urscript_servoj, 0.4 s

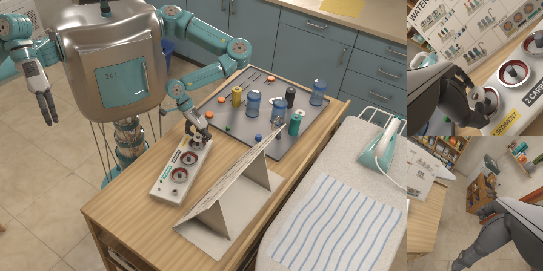R joints 107 53 -52 109 81 -111 49, 442 -273 443, 0 0 -100, 100 0 0, 96, tips 15 -12 123, 21 106 124, 4 106 125. L joints 81 41 -103 130 38 -102 125, 402 192 68, 0 0 -100, -83 -56 0, 22, tips 17 -21 107, 17 -72 108, 6 -45 63. Torso joints 365. Base. Camera 1342 -221 1142, -63 29 -72, 43 90 0
servoj([1.8667, 0.9188, -0.9010, 1.8937, 1.4124, -1.9438, 0.8555]) # right
rq_move(0) # right
set_thumb([0.015, -0.012, 0.123]) # right
set_index([0.021, 0.106, 0.124]) # right
set_middle([0.004, 0.106, 0.125]) # right
servoj([1.4152, 0.7219, -1.7927, 2.2626, 0.6581, -1.7832, 2.1772]) # left
rq_move(196) # left
set_thumb([0.017, -0.021, 0.107]) # left
set_index([0.017, -0.072, 0.108]) # left
set_middle([0.006, -0.045, 0.063]) # left
set_torso([0.365])
set_base([0.000, 0.000, 0.0000])

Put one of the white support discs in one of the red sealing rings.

servoj([1.4033, 0.7090, -1.8037, 2.2512, 0.6371, -1.7708, 2.1692]) # left
rq_move(237) # left
set_thumb([0.017, -0.027, 0.105]) # left
set_index([0.017, -0.067, 0.106]) # left
set_middle([0.006, -0.044, 0.063]) # left
set_base([0.000, 0.000, 0.0001])
